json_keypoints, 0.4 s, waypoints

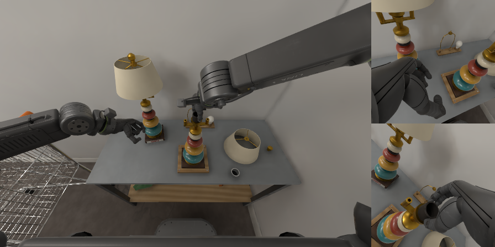R 452 -42 344, -2 0 -100, 99 13 -2, 26, tips 9 20 104, 20 59 105, 6 58 105, -8 34 53, -17 33 48. L 410 162 272, -25 -64 -72, -95 3 31, 23, tips 13 -15 91, 14 -64 91, 5 -37 63, -8 -33 55, -18 -33 50. Base. Head 0 48. Camera 132 1 657, 67 0 -74, 0 -100 0
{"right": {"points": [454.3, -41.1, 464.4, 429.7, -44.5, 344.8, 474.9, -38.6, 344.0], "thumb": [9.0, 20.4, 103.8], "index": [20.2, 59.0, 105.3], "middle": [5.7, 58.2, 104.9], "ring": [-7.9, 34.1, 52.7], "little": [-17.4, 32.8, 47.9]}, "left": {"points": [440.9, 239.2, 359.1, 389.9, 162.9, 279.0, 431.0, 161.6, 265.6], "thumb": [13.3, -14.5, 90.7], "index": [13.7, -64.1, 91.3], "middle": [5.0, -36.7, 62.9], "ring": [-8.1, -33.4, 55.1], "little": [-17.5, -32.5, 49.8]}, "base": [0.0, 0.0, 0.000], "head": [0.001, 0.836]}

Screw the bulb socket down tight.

{"right": {"points": [452.3, -40.4, 466.4, 440.9, -34.8, 346.4, 464.3, -46.9, 346.5], "thumb": [10.9, 24.7, 103.2], "index": [19.5, 57.1, 104.7], "middle": [5.4, 55.2, 104.3], "ring": [-7.9, 34.1, 52.3], "little": [-17.2, 32.8, 46.7]}, "left": {"points": [441.5, 238.8, 359.4, 389.4, 163.3, 278.9, 431.5, 161.5, 265.5], "thumb": [13.2, -14.6, 90.8], "index": [13.4, -64.6, 92.2], "middle": [5.0, -36.7, 62.8], "ring": [-8.1, -33.5, 55.1], "little": [-17.6, -32.9, 49.5]}, "base": [0.0, 0.5, 0.000]}
